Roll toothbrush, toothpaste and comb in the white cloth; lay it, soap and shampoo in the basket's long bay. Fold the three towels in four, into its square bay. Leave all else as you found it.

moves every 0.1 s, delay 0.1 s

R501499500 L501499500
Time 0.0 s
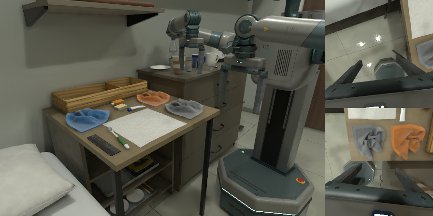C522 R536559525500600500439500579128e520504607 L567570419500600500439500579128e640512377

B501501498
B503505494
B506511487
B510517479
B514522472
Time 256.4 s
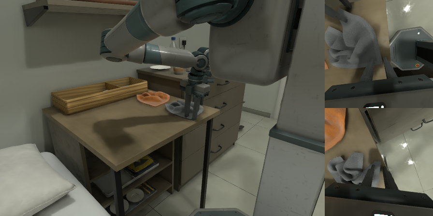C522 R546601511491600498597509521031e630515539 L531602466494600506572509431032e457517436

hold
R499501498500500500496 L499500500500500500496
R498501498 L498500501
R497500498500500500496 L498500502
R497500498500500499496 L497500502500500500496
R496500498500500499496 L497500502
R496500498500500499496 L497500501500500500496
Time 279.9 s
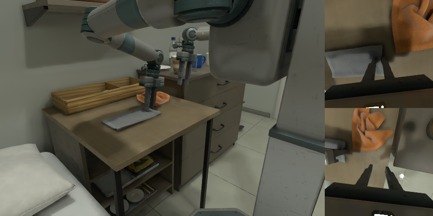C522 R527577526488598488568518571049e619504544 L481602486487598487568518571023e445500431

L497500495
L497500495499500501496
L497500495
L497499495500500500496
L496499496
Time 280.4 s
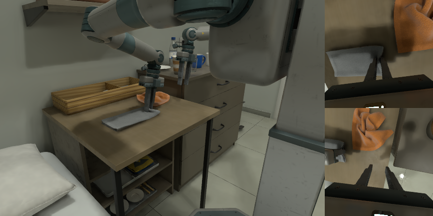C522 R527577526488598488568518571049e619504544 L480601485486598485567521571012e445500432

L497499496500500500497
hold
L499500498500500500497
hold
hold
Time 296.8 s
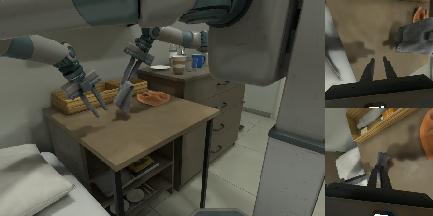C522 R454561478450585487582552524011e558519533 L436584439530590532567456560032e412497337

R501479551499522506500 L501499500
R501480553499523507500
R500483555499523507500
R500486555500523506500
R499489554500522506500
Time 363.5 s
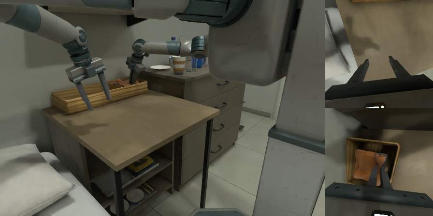C522 R448589562473593526567538436011e550526525 L436575440518597519570474566075e411479349

R500500501500500500505
R498498503500500500519
R497497504
R497494503499500500525
R498492502
R499489502500500500510
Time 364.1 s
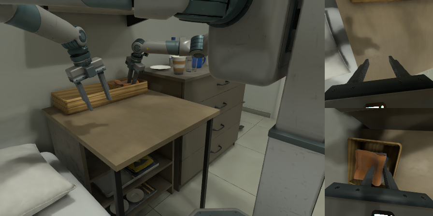C522 R446588563473593525567537436036e548525525 L436575440518597519570474566075e411479349

R500486501
R501483500
R503478499
R505474497501500501500
R506471495
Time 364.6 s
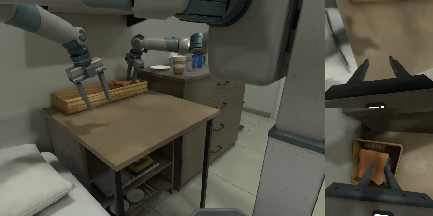C522 R446581563472593526567538436042e549522527 L436575440518597519570474566075e411479349

R508470493501500501505
R510471492501500501500
R511474490501500502503
R512477489502500502500
R513481489502500502500
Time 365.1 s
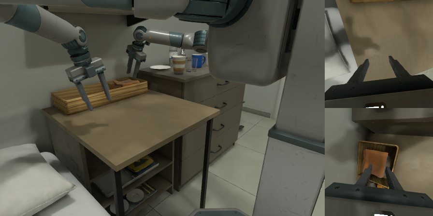C522 R449571560471591528566540437050e553519530 L436575440518597519570474566075e411479349

R510487491
hold
R502497498
hold
hold
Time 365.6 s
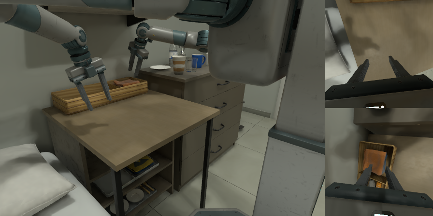C522 R452567557470591529566542438050e557519532 L436575440518597519570474566075e411479349

hold
hold
R509497489501500502508e509508501
R517494477502500503517e517513503
R525493468503500504500
R527491465503500504508
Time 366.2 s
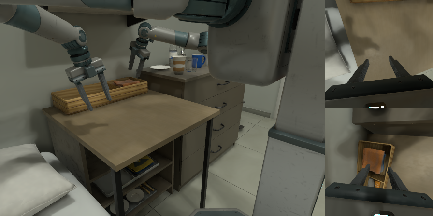C522 R456565552467589531565545438067e562522533 L436575440518597519570474566075e411479349

R528491463503500503500
R528491462503500503506
R529491461
R530490460500500500507
R532489459499500498500
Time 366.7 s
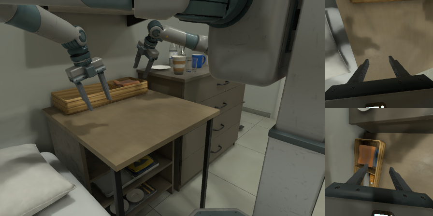C522 R467562536463586534563550440088e571526535 L436575440518597519570474566075e411479349

R532488458498500498506
R532487457498500498500e504492504
R533487456498500498506e504480509
R534486455498500497500e501468512
R533487456e500467512
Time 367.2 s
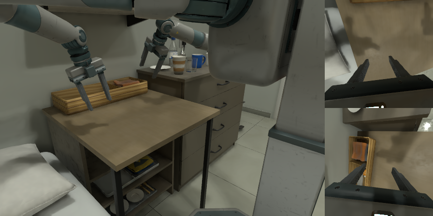C522 R480557519465588533564548439100e574521538 L436575440518597519570474566075e411479349

R524490469498500498500e499475508
R514495483
hold
hold
hold
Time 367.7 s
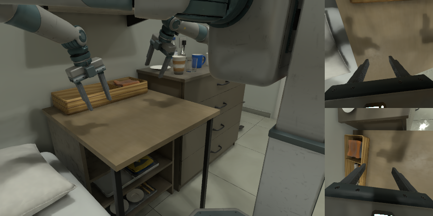C522 R486555511467589532564546439100e574515540 L436575440518597519570474566075e411479349

hold
hold
hold
R501499499
hold
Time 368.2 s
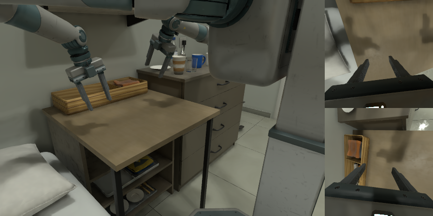C522 R486555511467589531564546439100e574515540 L436575440518597519570474566075e411479349

hold
hold
hold
hold
hold
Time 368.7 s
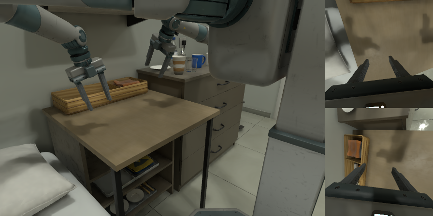C522 R486555511467589531564546439100e574515540 L436575440518597519570474566075e411479349

done
